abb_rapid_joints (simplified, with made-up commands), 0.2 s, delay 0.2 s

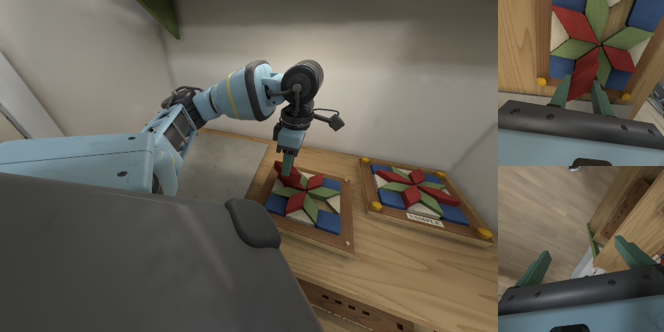R joints 158 35 -86 108 -56 102 -102, 412 -132 1061, 0 0 -100, 0 100 0, 110. L joints 118 76 -64 123 -81 107 2, 411 372 913, 1 0 -100, -72 -70 0, 35. Torso joints 289. Base. Head 68 39. Camera 181 80 1201, 29 72 -63, 93 -37 0
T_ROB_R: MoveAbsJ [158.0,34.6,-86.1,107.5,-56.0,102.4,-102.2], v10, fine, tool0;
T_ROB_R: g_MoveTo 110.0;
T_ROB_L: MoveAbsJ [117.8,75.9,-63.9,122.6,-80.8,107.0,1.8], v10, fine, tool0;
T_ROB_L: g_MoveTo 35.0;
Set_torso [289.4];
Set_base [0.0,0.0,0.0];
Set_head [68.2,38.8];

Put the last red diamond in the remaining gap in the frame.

T_ROB_R: MoveAbsJ [158.0,34.6,-86.1,107.7,-56.0,102.4,-102.1], v10, fine, tool0;
T_ROB_L: MoveAbsJ [121.6,60.5,-69.0,119.1,-82.2,106.5,14.1], v400, fine, tool0;
T_ROB_L: g_MoveTo 0.0;
Set_torso [290.2];
Set_head [68.1,38.8];
